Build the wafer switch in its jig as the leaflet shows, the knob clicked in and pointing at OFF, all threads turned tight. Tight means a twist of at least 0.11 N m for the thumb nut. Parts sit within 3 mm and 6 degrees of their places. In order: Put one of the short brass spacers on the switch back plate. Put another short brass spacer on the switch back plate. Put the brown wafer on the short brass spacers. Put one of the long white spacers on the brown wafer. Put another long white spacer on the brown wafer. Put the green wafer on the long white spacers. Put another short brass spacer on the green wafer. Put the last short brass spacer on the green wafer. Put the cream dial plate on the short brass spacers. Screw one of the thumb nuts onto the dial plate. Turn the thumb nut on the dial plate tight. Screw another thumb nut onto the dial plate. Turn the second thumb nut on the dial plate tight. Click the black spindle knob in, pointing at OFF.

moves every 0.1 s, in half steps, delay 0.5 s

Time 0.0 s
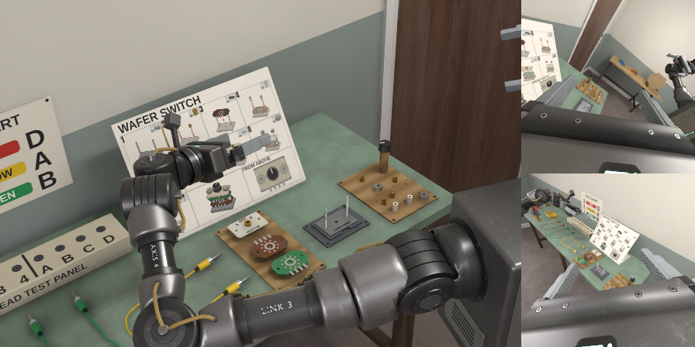C537 R606666544408530525512461591110e721665554 L486697536570512570568462438110e458712427

hold
B501500505
B505500518
L498500499 B509500536
L496502500 B513501553
B516501565
R494500498 L497502498 B518501570
L499500497 B517501569
B515501563
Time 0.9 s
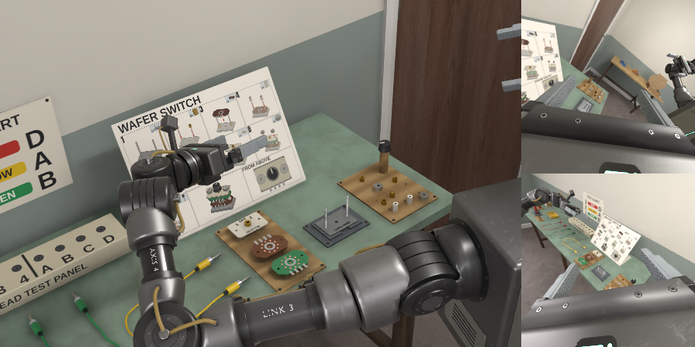C537 R603666545407530522510461592110e719665556 L483696533568512572570462440110e458712425

B513501552
B510500537
L501498503 B505500518
L502498504
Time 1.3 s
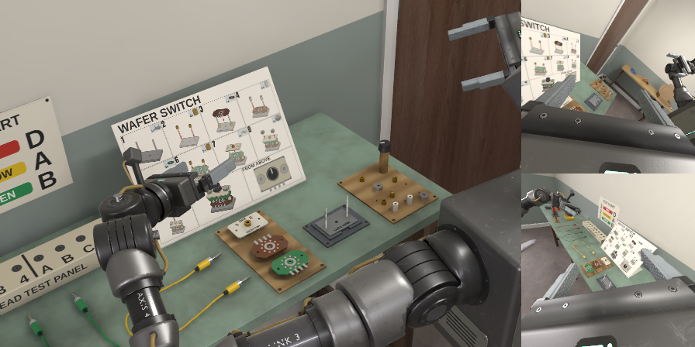C537 R581667547405530505492461592110e696665578 L466697513554512583580462454110e461713404

R506498502 L505496503
hold
R502500501
hold
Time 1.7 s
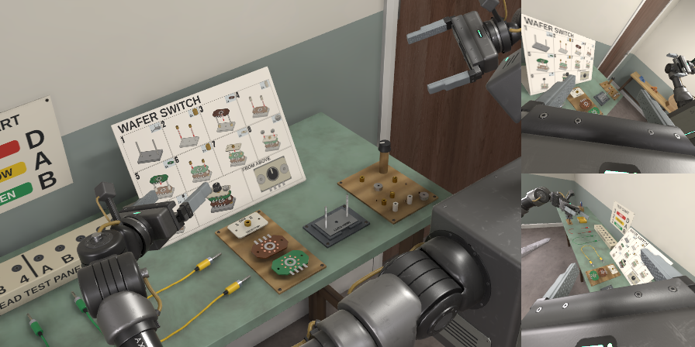C537 R566667545405530492480461590110e673665593 L456697496542512590586462465110e467713386

hold
hold
hold
Le500514507
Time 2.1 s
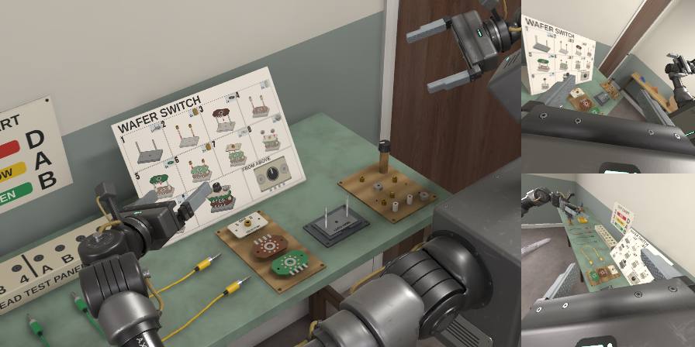C537 R567666545405530492480461590110e672665594 L457696496542512590586462465110e467712385

Le494528520
Le491540532
Le491542537
Le490542541
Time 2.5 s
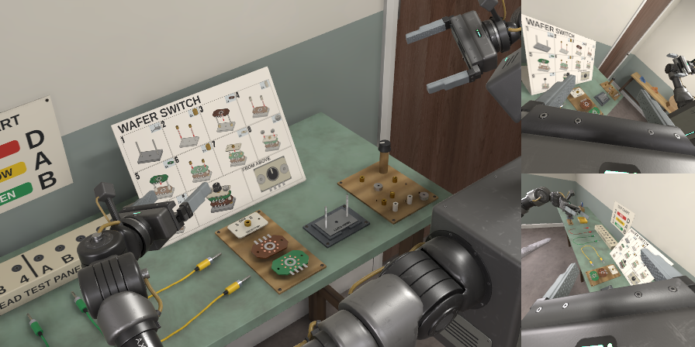C537 R567666546405530492480461590110e672665594 L457697496542512590586462465110e467712385

R501502503500500500460 L502500501499498502490e493540541
R496520514496506495460 L504504509495486504500e499536528
R493546529490514489460 L504514519490470505500
R490580546486524481460 L504524531481450507500
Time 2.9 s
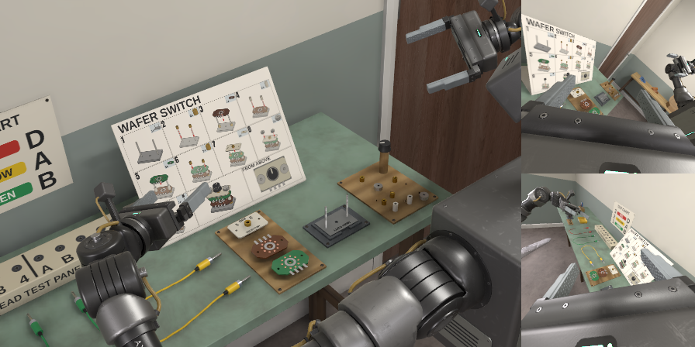C537 R566666546405530492480461590110e672665594 L457697496542512590586462465110e466717388

R489604555482532476460e482496503 L503530535476434508500
R491602551483530478460e496474491 L505526534477436507500
R494578539487524482460e508460484 L504522524483450504500
R498562529491518485473e502466485 L501518517485458502500
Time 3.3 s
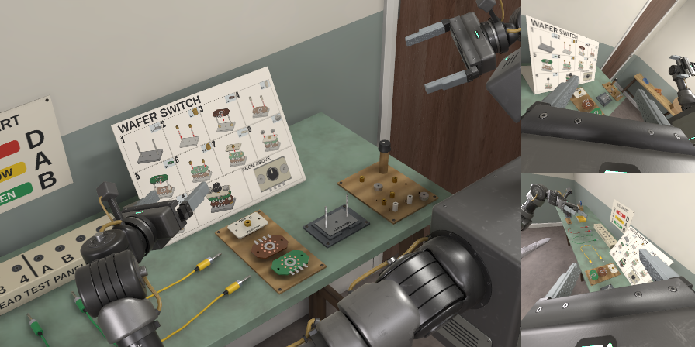C537 R566669547405532494482463591097e672665594 L457697497537514592588463471100e465725395

R497558524491516487500e486484496 L503518514486462500500
R497556524491516487500 L501516513487464499500
R497546519492514490500 L501514510489472498500
R499534516494510491500 L500512507492480497500
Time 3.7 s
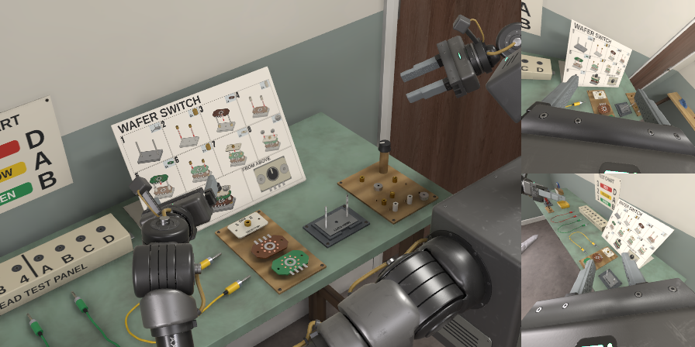C537 R564685556410543505493474596047e669664594 L458702503502528596593465508100e466726394

R498528511495508492500 L501510506494484498500
R499528509495508492500 L503508507494484498500e482482555
R498528511496508495500 L505508508492482497500e480462549
R499526513496508495500 L502508508492482497500e484444532
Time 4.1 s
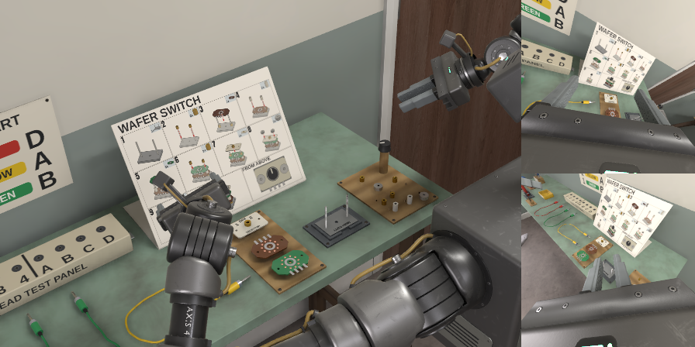C537 R563699562416553513504481598020e668660593 L458706507474538589587468539100e463714395

R500528512496508495500 L502508508494482498500e489428521
R501528510495508492500 L503508507494484498500e495416518
R499528509494508494500 L504510505492484497500e498408522
R498528511494508494500 L504510505492484497500e503400528
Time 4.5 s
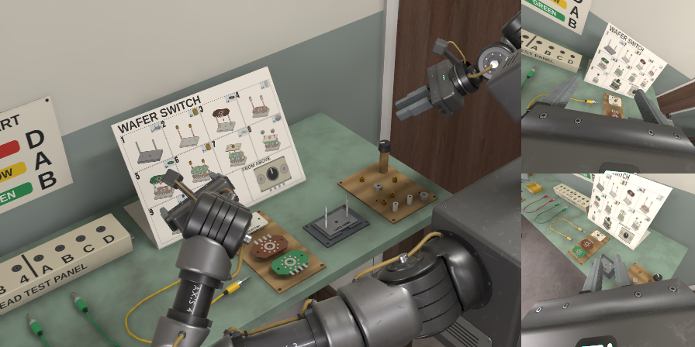C537 R563704564420558516509484598020e664661593 L459708508465542584581469550100e459711405

R500532512494508494500 L504512505492482497500e507396533
R499530513495508492500 L504510505493480496500e511394538
R500530512495508492500 L502510504493480496500e519392548
R498532511495510492500 L501512503492480495500e526398557
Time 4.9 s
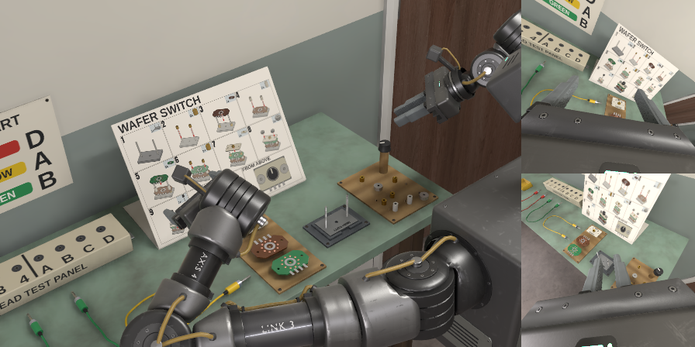C537 R563709566423560518513487598020e661662594 L459709510456545578575470559100e457698410

R500532512494510494500 L501512503492480495500e529406562
R500532512494510494500 L502512504492480495500e535410565
R500532512495508492500 L502510504493480496500e538420567
R500534512495508492500 L504510505493478496500e539426572
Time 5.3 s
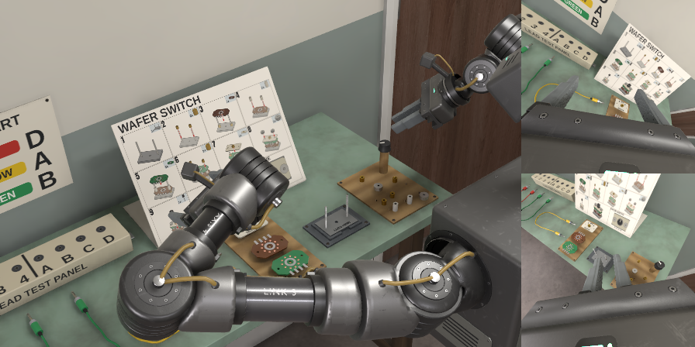C537 R562716569427565521518490598020e658664595 L460712511448550569565471570100e458678416

R497558519491516487500 L506520509490464489500e560412610
R496590528486526481500 L513530513485446483500e591398651
R496616536482532476500 L517538518483430478500e620402669
R500632540480536473500e434540503 L524544522486420474500e629426658
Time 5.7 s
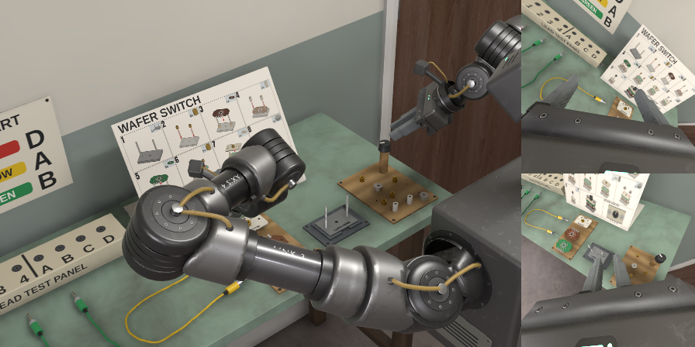C537 R562722571431569523524492597020e654665596 L460714512441555559554473580100e463660427

R501636536480536473500e435542501 L525544523491414470500e605468633
R499634528483530478500e442556501 L528544520494414468500e561510608
R497620519489522484500 L530548519499414464500e537530590
R497594512494510491500 L531550522505416465500e524536574
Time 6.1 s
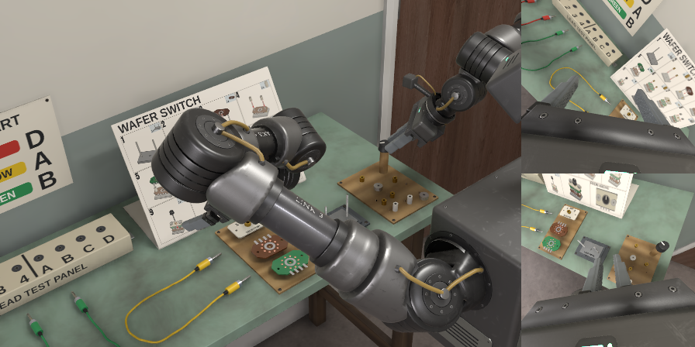C537 R561732574439576525533495594020e647669597 L461717513433562542534475591100e474643447

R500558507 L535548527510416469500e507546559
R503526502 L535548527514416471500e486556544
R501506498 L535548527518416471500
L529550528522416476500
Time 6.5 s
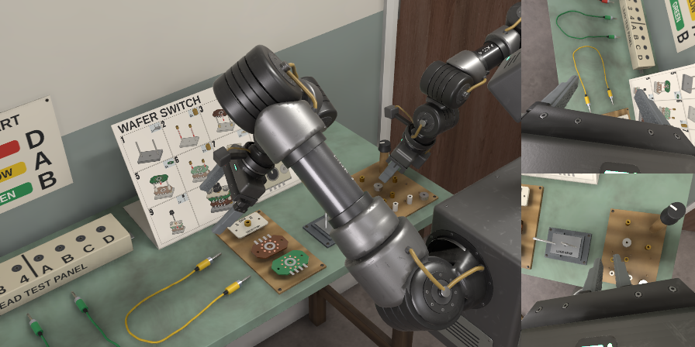C537 R561762582461589525555500584020e635678597 L466727517438578494468482593100e494635474

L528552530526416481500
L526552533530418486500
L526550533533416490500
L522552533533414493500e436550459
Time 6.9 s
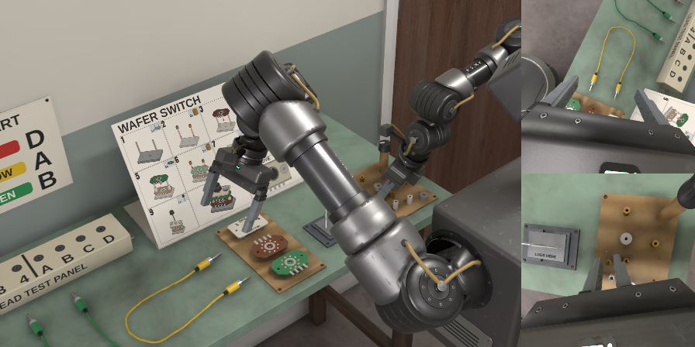C537 R561773583464590525557500582020e632688598 L472735522462589473424487564100e496644487

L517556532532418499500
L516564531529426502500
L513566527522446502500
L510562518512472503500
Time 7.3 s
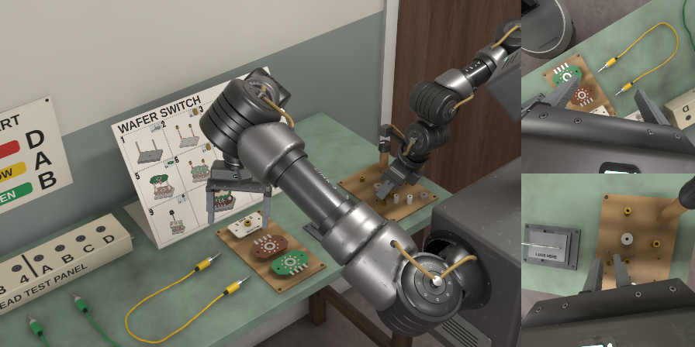C537 R561773583464590525557500582020e632688598 L479747529493597478400494503100e487655487

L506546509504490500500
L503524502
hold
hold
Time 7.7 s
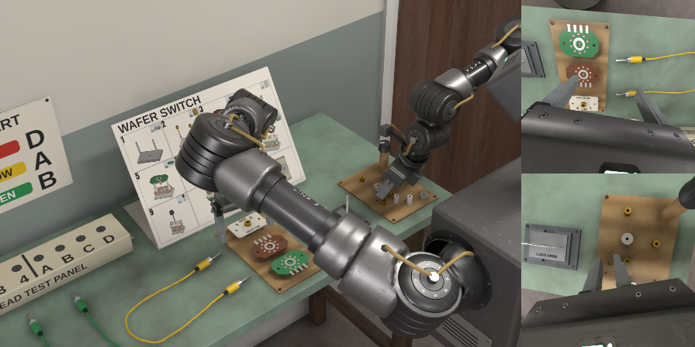C537 R561772583464590525557500582020e632688598 L482758535501600497412499452100e475666481

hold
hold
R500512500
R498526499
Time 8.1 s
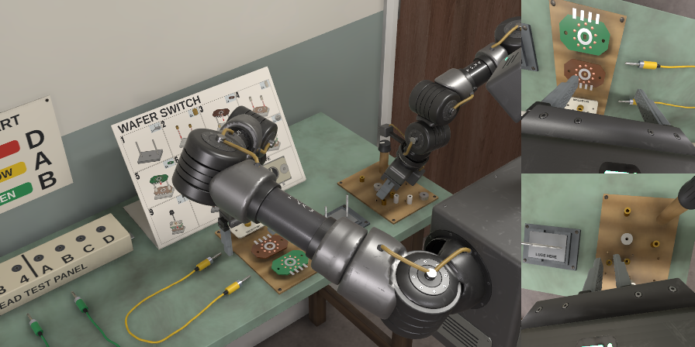C537 R561773583464590525557500582020e632688598 L483766537501600500417500445100e473673481

R498534499500502500500
R500532500
R500518500
hold
R500500500
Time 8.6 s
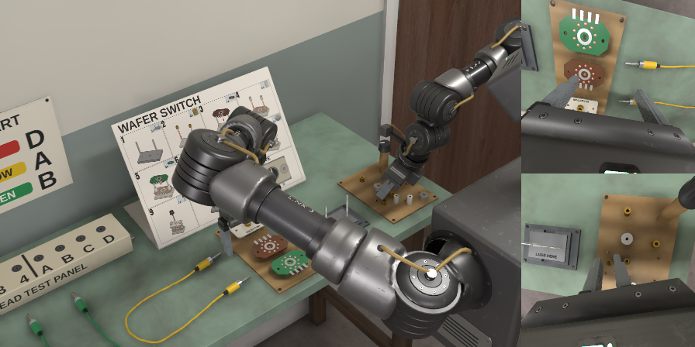C537 R561773583464590525557500582020e632688598 L483766537501600500417500445100e473673481

R500500500500500500488
hold
hold
hold
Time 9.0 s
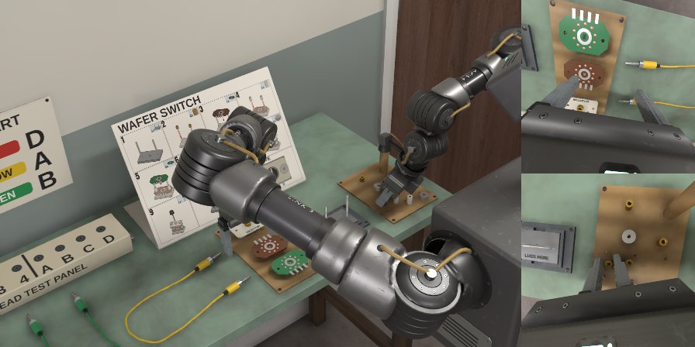C537 R561779583464590525558500582020e631693598 L483766537501600500416500445100e473673481

R500496500
R498476499500498500500
R495452497
R480426487500494500500
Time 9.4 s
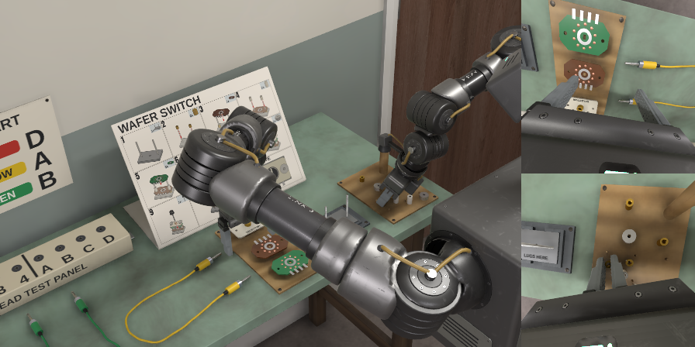C537 R561779583464590525558500582011e631693598 L483766537501600500416500445100e473673481

R460416474500492500500
R437420462500490500500
R423440453500490500500e427450465
R412460448500490500500
R407476445500490500500
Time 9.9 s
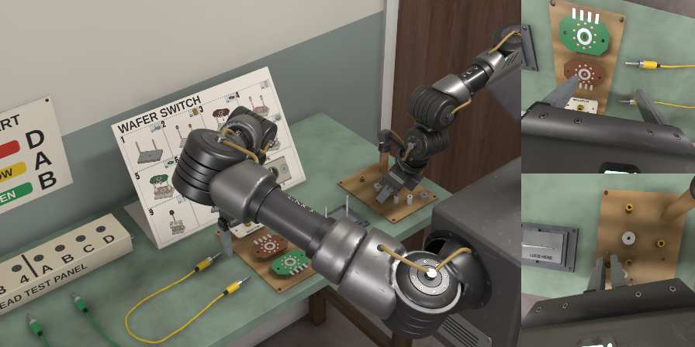C537 R560775583464590525557500582010e632690598 L483766537501600500416500445100e473673481

R406492442500490500500
R408504444500490500500
R426514455
R447514468
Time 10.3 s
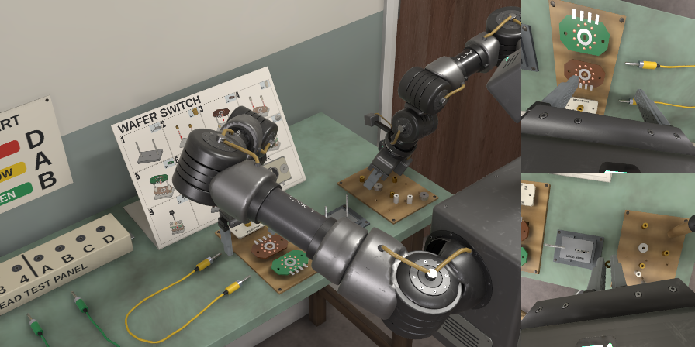C537 R550760576463590523552500585010e622679594 L483766537500600500416500445100e473673481

R474510486502498501500
R492504495
hold
R502500501499500502500
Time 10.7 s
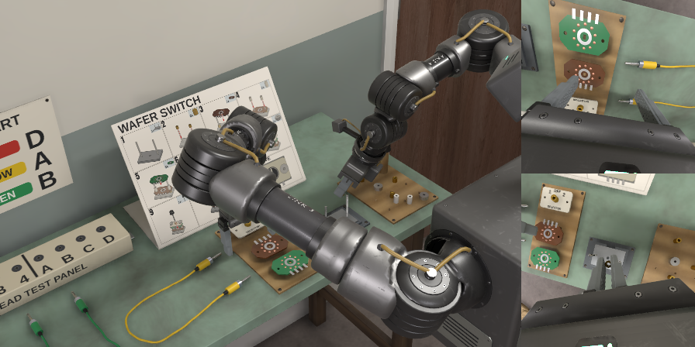C537 R531758565462590520546500589010e605678585 L483766537500600500416500445100e473673481

hold
hold
hold
R501504498
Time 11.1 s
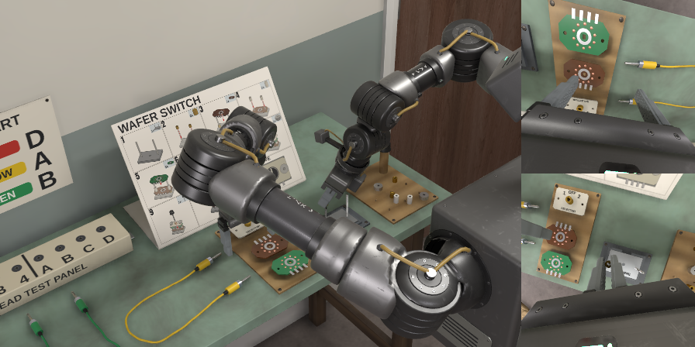C537 R524760561461590520545499590010e598680581 L483766537501600500416500445100e473673481

R499508497
R498516499
R500522500
R502536501
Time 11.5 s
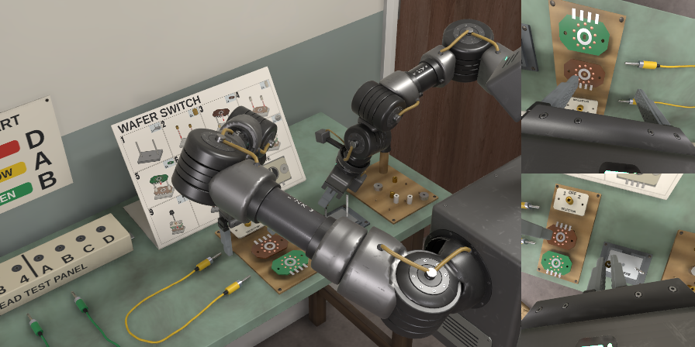C537 R524760561461590519545500590010e599680581 L483766537501600500416500445100e473673481

R500548500
R500556500
R500556500e496530500
R500542500e494524498
